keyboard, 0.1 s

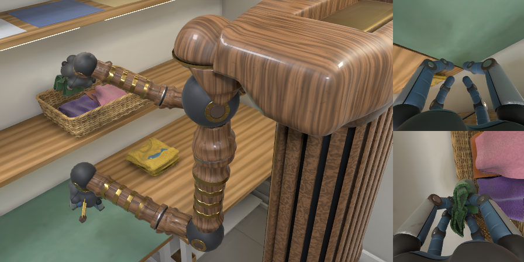R -506 647 1398, -42 50 76, -44 61 -65, 12, tips 0 -15 178, 18 2 178, 0 17 177, -10 -7 175. L -430 988 1058, -21 82 53, -71 24 -66, 37, tips 0 29 179, 28 0 179, 0 -28 179, -29 0 179. Base. Camera 1196, -2 55 83, 100 3 0

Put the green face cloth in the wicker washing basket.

R> a4 f5 w3 x12
